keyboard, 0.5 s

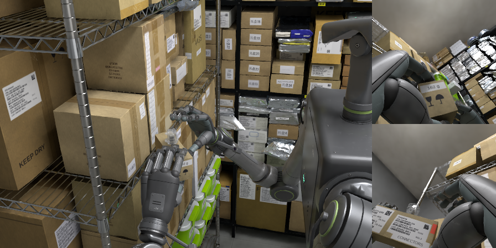R -23 539 993, -60 0 -80, 0 -100 0, 114, tips 18 -12 147, 25 123 149, 5 118 149, -16 114 147, -33 107 129. L -31 536 843, 27 1 96, -3 100 0, 62, tips 19 -14 148, 24 -94 150, 5 -94 149, -15 -94 144, -33 -91 130. Camera 1821, -2 44 90, 100 3 0

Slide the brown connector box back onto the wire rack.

R> a12 s15 x12 thumb 0 9 1 index 0 -12 1 middle 0 -9 0 ring 1 -6 -1 little 1 -6 3 L> x15
